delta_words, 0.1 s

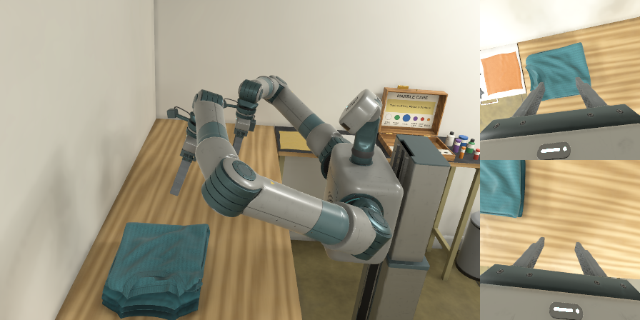R 23 719 1503, -17 99 1, 5 0 100, 80. L -139 648 1162, -31 95 2, 5 0 100, 80. Base. Camera 977, 3 44 90, 100 -6 0

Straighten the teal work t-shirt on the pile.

done
